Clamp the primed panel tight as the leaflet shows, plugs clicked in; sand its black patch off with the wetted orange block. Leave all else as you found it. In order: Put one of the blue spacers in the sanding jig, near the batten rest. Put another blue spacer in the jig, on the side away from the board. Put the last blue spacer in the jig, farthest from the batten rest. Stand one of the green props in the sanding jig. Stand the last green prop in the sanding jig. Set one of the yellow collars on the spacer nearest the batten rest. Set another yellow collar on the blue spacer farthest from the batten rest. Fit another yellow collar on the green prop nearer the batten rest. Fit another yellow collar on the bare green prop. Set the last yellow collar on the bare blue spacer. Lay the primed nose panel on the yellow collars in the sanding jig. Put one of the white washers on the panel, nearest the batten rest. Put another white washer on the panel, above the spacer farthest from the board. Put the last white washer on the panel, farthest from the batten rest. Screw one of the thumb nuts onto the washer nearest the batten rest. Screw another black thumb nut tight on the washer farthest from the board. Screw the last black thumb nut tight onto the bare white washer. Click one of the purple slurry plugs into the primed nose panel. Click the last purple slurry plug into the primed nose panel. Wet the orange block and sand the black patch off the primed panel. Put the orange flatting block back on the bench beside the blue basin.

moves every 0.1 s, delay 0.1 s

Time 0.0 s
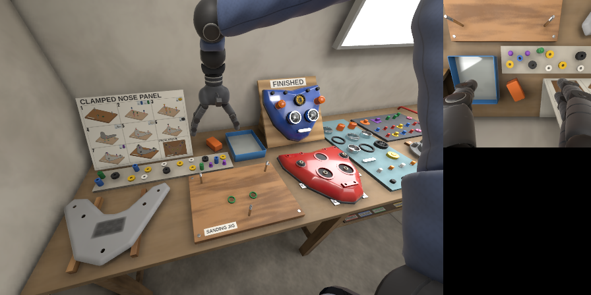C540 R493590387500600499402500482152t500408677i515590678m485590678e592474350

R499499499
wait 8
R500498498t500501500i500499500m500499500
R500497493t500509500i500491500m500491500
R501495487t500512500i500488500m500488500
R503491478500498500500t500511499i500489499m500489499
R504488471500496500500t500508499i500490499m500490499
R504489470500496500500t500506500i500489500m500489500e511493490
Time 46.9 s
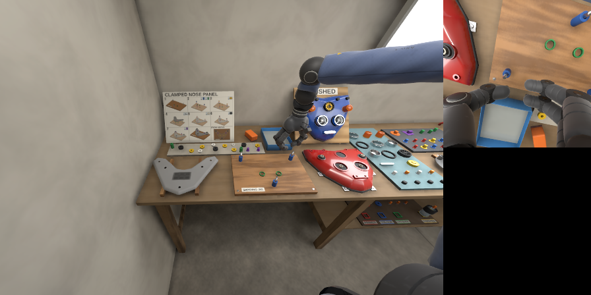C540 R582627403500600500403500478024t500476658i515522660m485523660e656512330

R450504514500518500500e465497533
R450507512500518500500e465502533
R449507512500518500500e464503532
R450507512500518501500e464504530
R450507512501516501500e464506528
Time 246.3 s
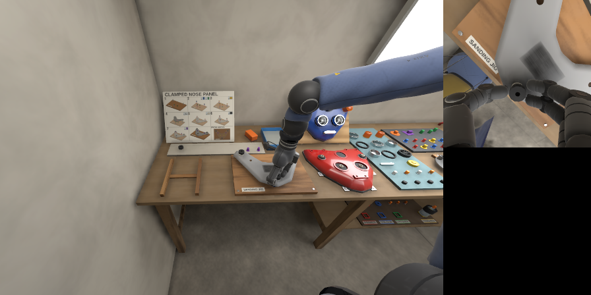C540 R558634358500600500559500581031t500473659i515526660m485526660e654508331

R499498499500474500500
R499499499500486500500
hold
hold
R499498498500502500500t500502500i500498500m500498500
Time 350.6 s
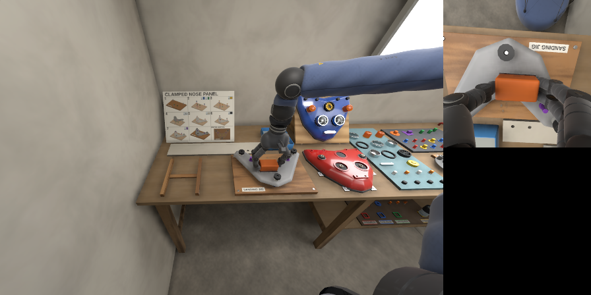C540 R553629375500600500400500496074t500451676i515547677m485547678e650517339

R533502495
R518503493
R492503494
R480502496
R486502498
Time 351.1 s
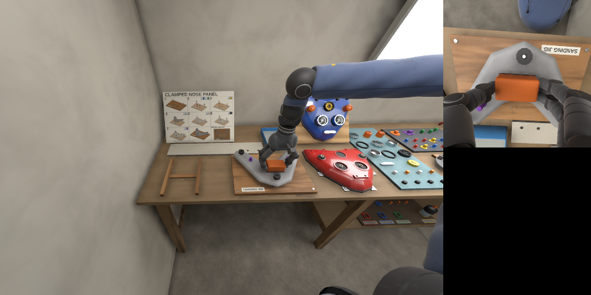C540 R558629374500600500400500496074t500451676i515547678m485547678e656521334

hold
R500503497
hold
R499496499
R499493498e501494497
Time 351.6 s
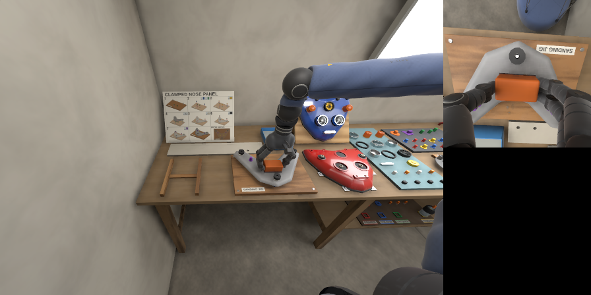C540 R557629374500600500400500496074t500451676i515547678m485547678e655520336

R499485498e499481493
R499472500e496467489
R499462504e495465488
R499459508e496474490
R499464511e496480493
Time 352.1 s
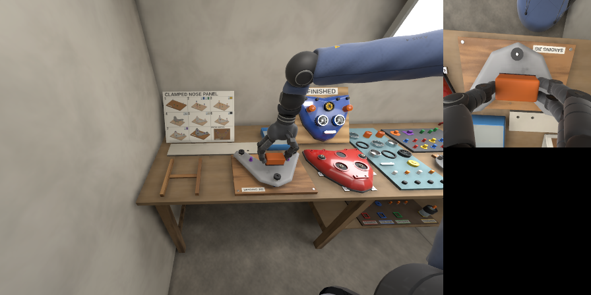C540 R557616375500600500400500496074t500451676i515547678m485547678e653507332

R499471511e493478493
R499478509e493479494
R499485505e496488496
R499491502
hold
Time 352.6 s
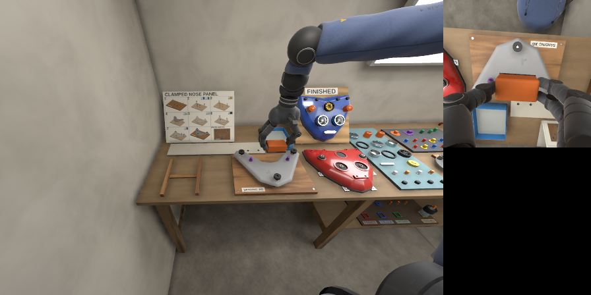C540 R557604380500600500400500496074t500451676i515547678m485547678e650496328

hold
hold
hold
R498501505
R497504513500501500500
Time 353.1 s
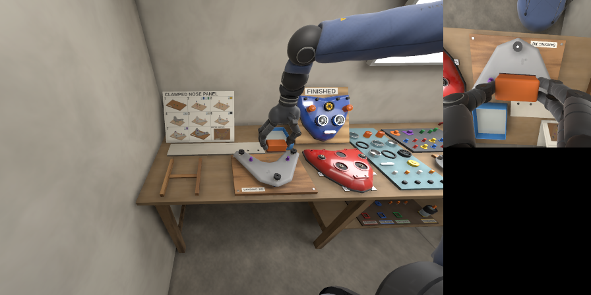C540 R557604380500600500400500496074t500451676i515547678m485547678e649496328

R496509525500505500500
R494513535500510500500e484506520
R493517543500515500500e479507524
R492519548501519500500e477510527
R492520550501523500500e476513528
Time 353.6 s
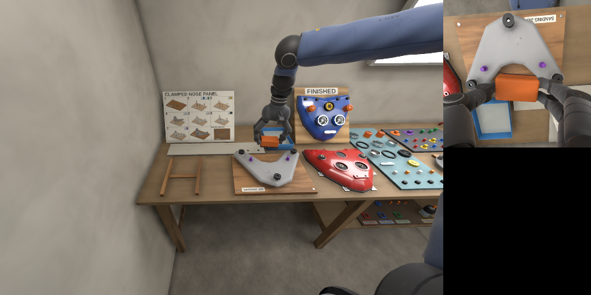C540 R554612398500600498401500514074t500451676i515547678m485547678e641497337

R492519551501526500500e475515528
R492519551501528500500e474517528
R492519551502528500500e473518528
R492519550502528499500t500525497e472520527
R492519550502528500500e470522527
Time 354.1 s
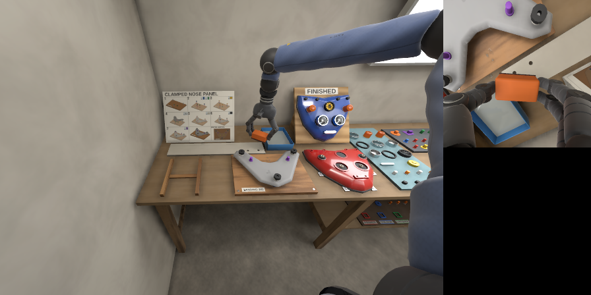C540 R550624426500600498419501559074t500451676i515547678m485547678e626505352

R492519547502525500500e470521525
R493519544502521500500
R494519537501516500500
R495519529501512500500
R496518520502509500500
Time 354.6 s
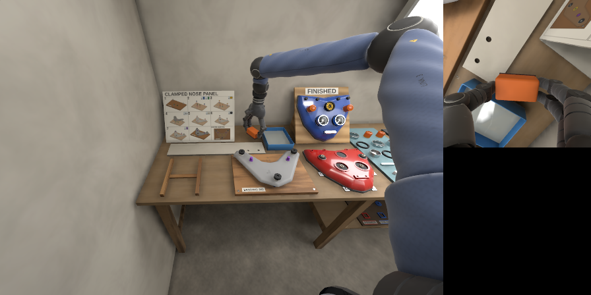C540 R547634447500600498446502584074t500451677i515547678m485547678e610515364

R497516513502506500500
R498512506501503500500
R499508502
R499503500501501500500
hold
